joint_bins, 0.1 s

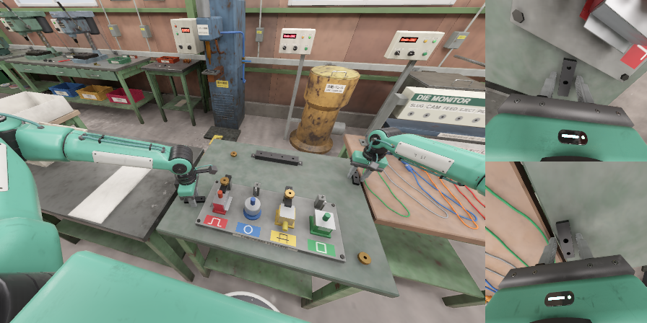R joints 89 41 -104 69 -85 76 35, 717 -356 13, 0 0 -100, 15 99 0, 40. L joints 104 61 -124 126 83 -69 -8, 441 290 13, -1 0 -100, -96 -30 1, 40. Torso joints 582. Base. Camera 136 20 557, 70 17 -69, 24 -97 0

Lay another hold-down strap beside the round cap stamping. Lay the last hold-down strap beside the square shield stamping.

128 128 128 128 128 128 128 0 128 128 128 129 126 128 129 0 128 128 128 128
